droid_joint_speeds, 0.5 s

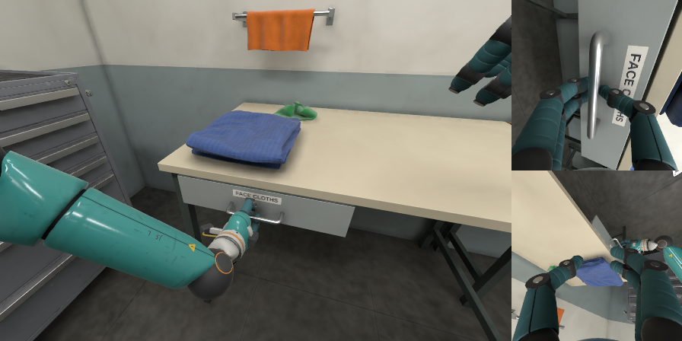R joints 108 68 -91 120 86 -59 -72, 467 -123 1043, 38 20 -90, -82 52 -23, 39, tips 0 -29 145, 12 28 147, -12 28 147. L joints 53 28 -98 67 -32 -61 -48, 578 151 688, 95 1 -31, 31 2 95, 6, tips 0 11 143, 12 -13 147, -12 -12 147. Torso joints 486. Base. Head 17 32. Camera 194 26 1066, 81 25 -52, 29 -96 0

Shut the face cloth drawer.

[0.00, 0.00, 0.00, 0.00, 0.00, 0.00, 0.00, 0.69, 0.000, 0.000, 0.000, 0.000, 0.000, 0.000, 0.000, 0.000, 0.000, 0.00, 0.00, 0.00, 0.00, 0.00, -0.01, 0.00, 0.79, 0.000, 0.015, 0.003, 0.000, -0.007, 0.000, 0.000, -0.008, 0.000, 0.000, 0.000, 0.000, 0.000, 0.00, 0.00]
